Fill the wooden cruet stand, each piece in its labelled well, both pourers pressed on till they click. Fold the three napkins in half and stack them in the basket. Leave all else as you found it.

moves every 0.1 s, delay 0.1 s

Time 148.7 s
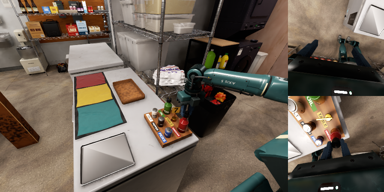C535 R551606360500600500597500524028e608544310 L400558265500600500591500541110e372525198 E476536

R500506500
R500506500
R500505500
R500504500
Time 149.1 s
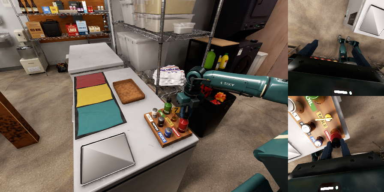C535 R551608360500600500597500524028e607545310 L400558265500600500591500541110e372525198 E476536

R501504500
R501505500
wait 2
R501506500
R501507500
R501508500
R501509500
R501510500
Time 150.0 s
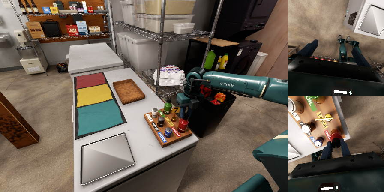C535 R551609360500600500597500524028e607545311 L400558265500600500591500541110e372525199 E476536

R501511500
R502512500
hold
R502512500
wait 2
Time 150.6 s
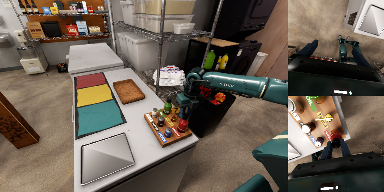C535 R551609360500600500597500524028e607545311 L400558265500600500591500541110e373525199 E476536

R502510500
R502507500
R502504500
R501502500
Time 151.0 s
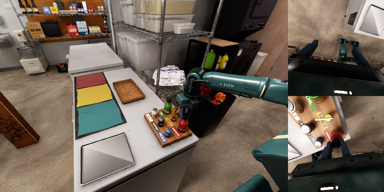C535 R551609360500600500597500524028e608545310 L400558265500600500591500541110e372525198 E476536

R501499500
R501497500
R501495500
R501493501
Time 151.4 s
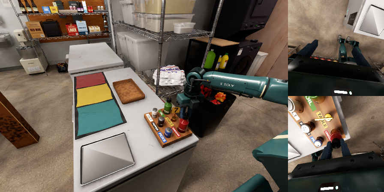C535 R551608360500600499597500524028e607545310 L400558265500600500591500541110e372525198 E476536

hold
hold
hold
R500501500
R500503500
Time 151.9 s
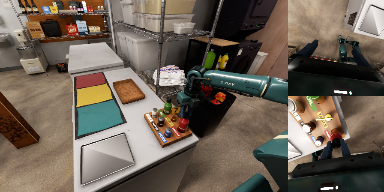C535 R551607360500600499597500524028e608545310 L400558265500600500591500541110e372525198 E476536

R501504500
R501504500
hold
hold
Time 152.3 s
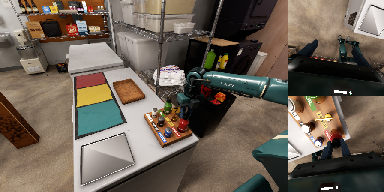C535 R551609360500600499597500524028e607545310 L400558265500600500591500541110e372525198 E476536

hold
R500500500500500499522
hold
hold
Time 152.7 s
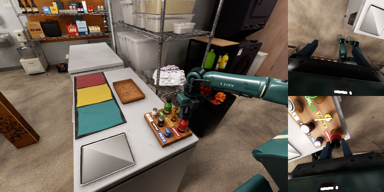C535 R551609360500600499597500524042e607545310 L400558265500600500591500541110e372525198 E476536

R500500500
hold
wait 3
R500490500e502493499
R500479500501500501500
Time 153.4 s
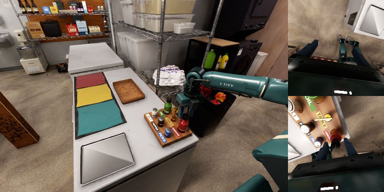C535 R551609360501600499597500524050e607544310 L400558265500600500591500541110e372525198 E476536

R499468499
R498462497500499500500
R497459491500498500500
R495463482500497500500
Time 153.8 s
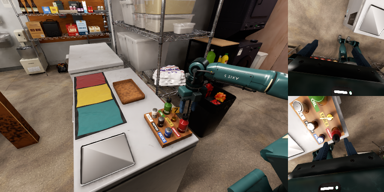C535 R551595359500600501597500525050e609541309 L400558265500600500591500541110e372525198 E476536

R493471472500495500500
R490477466499494500500
R489482463499494500500
R489484462499494500500
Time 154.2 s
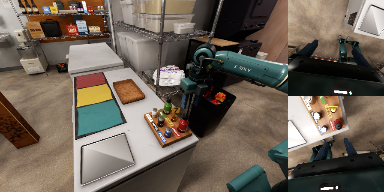C535 R548583347500600501595500532050e611539306 L400558265500600500591500541110e372525198 E476536

R491486465500494500500
R492487469500495500500
R493491477499496500500
R495494484499497501500
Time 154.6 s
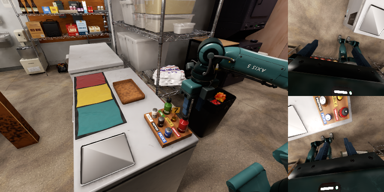C535 R545577333500600501592499539050e613539304 L400558265500600500591500541110e372525198 E476536

R497497492
R499499497
hold
R500500500
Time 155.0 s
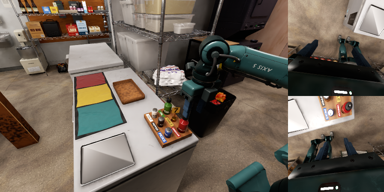C535 R544576330499600501591500541050e613538304 L400558265500600500591500541110e372525198 E476536

E502500
E516502
E544505
E578509
E610512
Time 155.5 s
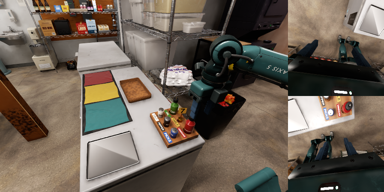C536 R557575323499600501596501528050e622538288 L406558279500600500596500528110e370524217 E484536

E632514
E642515
E637515
E619513
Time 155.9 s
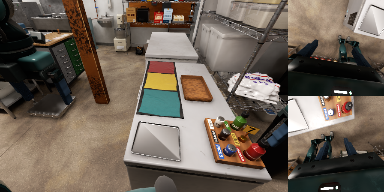C540 R600574278500600501596500472050e636537213 L449557323500600500596500472110e385523291 E517540

E590510
E554506
hold
hold
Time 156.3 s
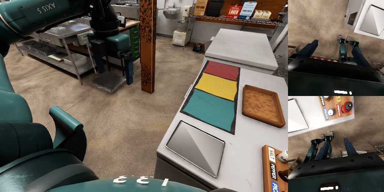C542 R610573246500600501583500444050e625536174 L480556335500600500583500444110e409522324 E535542

hold
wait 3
E497501
E479506
E448515
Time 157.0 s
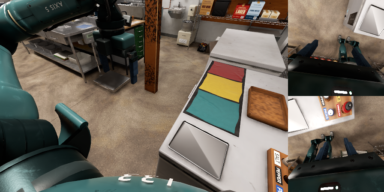C542 R611573246500600501583500444050e625536173 L481556335500600500583500444110e409522324 E535542

E416524
E394530
E391531
E409526
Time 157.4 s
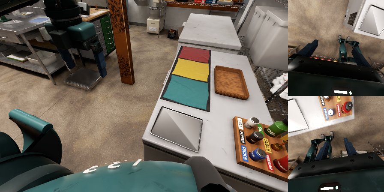C547 R598571283500600501597500474050e636534219 L446554323500600500597500475110e383520289 E515548

E441517
hold
hold
hold
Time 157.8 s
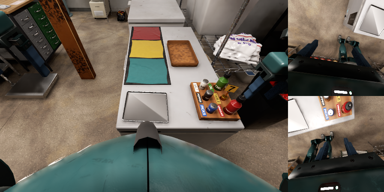C552 R582570307500600501600500500050e634532255 L424552307500600500600500500110e372519257 E500552

hold
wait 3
B500501500
B500503500
B500506500
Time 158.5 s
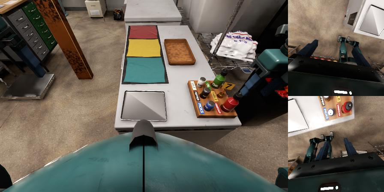C552 R581570307499600501600501501050e634532256 L424552307500600500600500501110e371519257 E500552

B500509500
B500512500
B500514500
B500516500
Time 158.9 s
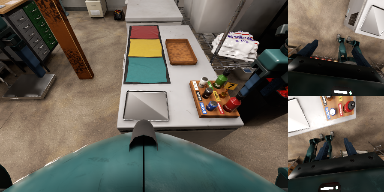C552 R581570307499600501600501501050e633532256 L424552307500600500600500501110e371519257 E500552

B500519500
B500521500
B500523500
B500525500
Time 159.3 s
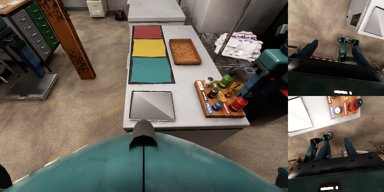C552 R581570307499600501600501501050e633532256 L424552307500600500600500501110e370519257 E500552

B500528500
B500530500
B500531500
B500533500
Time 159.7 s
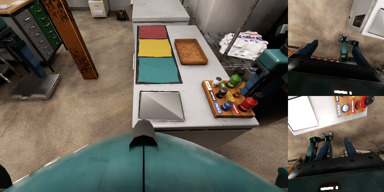C552 R581570307499600501600501501050e633532256 L424552307500600500600500501110e370519257 E500552

B500534500
B500536500
B500537500
B500538500
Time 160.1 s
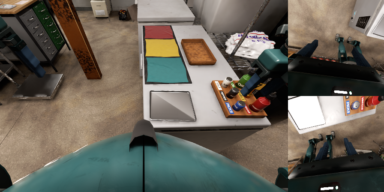C552 R581570307499600501600501501050e632532256 L424552307500600500600500501110e369519257 E500552

B500539500
B500540500
B500541500
B500541500
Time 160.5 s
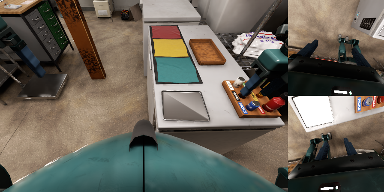C552 R581570307499600501600501501050e632532256 L424552307500600500600500501110e369519257 E500552

B500541500
B500541500
B500541500
B500541500
